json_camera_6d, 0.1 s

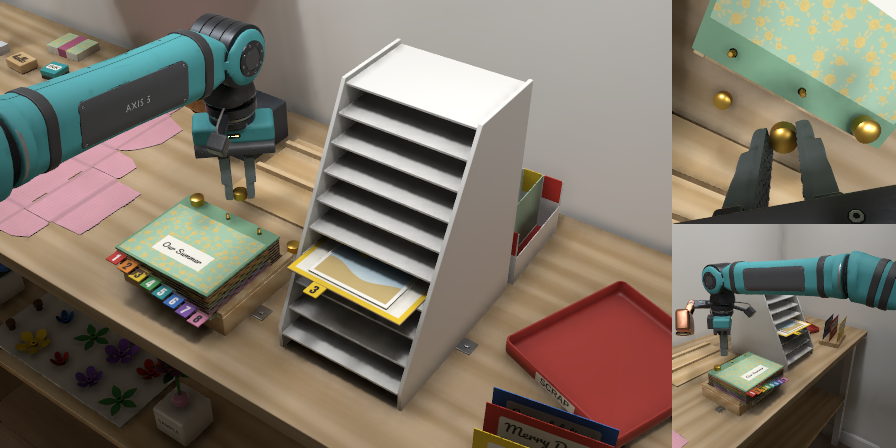R -140 -51 1307, 2 78 62, -99 8 -8, 20. Base. Camera 884, -2 -78 -62
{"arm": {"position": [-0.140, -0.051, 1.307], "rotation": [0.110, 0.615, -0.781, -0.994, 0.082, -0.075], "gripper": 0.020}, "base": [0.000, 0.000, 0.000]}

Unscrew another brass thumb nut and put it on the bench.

{"arm": {"position": [-0.122, -0.055, 1.334], "rotation": [-0.091, 0.621, -0.778, -0.996, -0.037, 0.086], "gripper": 0.000}, "base": [0.000, 0.000, 0.000]}
